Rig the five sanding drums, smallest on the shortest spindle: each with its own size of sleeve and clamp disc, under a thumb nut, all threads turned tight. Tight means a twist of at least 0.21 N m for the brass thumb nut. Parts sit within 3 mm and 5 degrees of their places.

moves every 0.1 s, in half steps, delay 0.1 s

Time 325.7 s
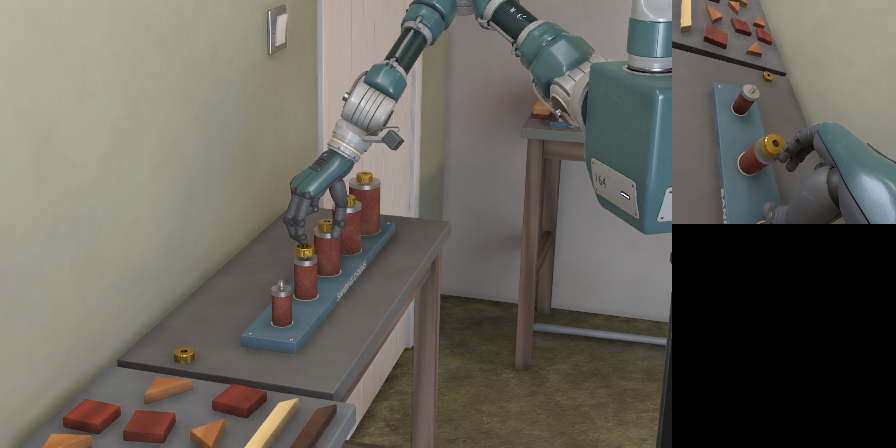C520 R500658685500600498415499448041t515518625i522572624m506576625r490540563l478540556e562564753

R526500461i501500501r500500502
R515502458i502504501r500500502l501500502
R505502455500498500500i502505501m501503501r500500502
R494502452m501507503
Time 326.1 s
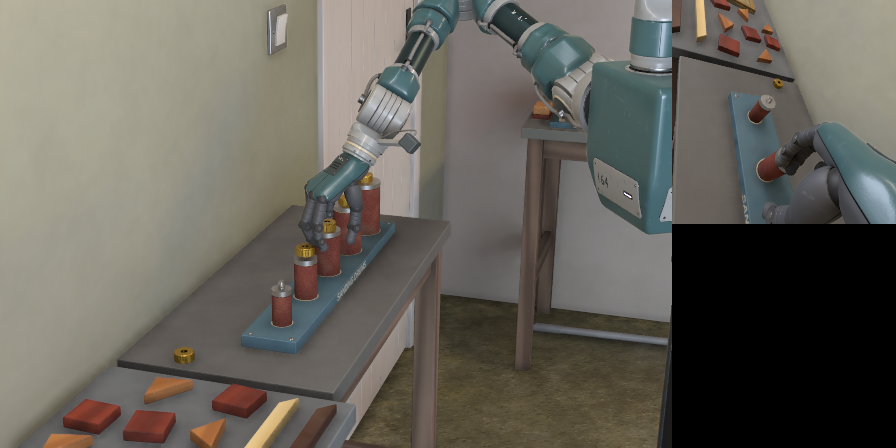C520 R502658678499600499415499448039t515518625i523574625m506570623r490540565l479540558e559565751

R475504462m501509503l500499501
R461504482m501509502
R465500512m500503500
R478498534m500499499
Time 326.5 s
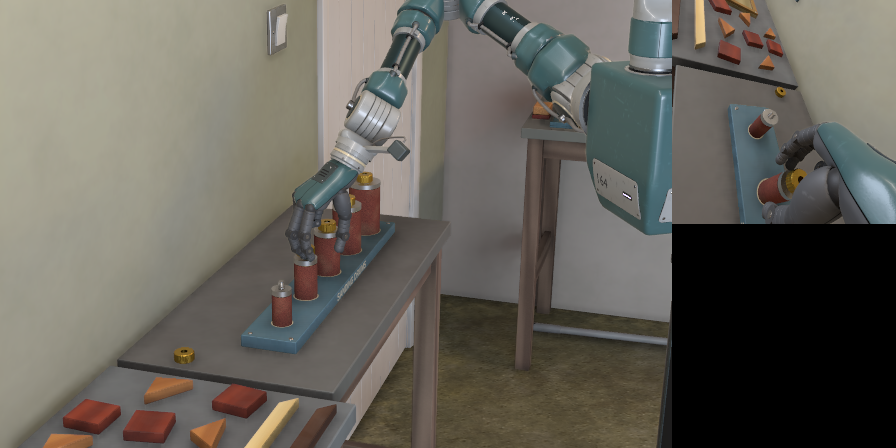C520 R496659674500600499415500447044t515518625i524575625m507579626r490540566l478539559e553563745

R484496543m499497499
R484498543m499494499
R494500541i499497500m499492499
R510502536i498493500m500497500
